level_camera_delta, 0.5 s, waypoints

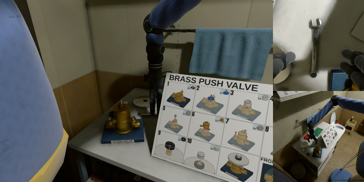R 71 414 732, 0 100 -3, -4 -3 -100, 96, tips 0 -61 176, 15 58 178, -15 58 178. Camera 1276, -2 42 91, 100 4 0

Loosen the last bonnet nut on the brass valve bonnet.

R489463491500498500534t500484500i500517500m500518500
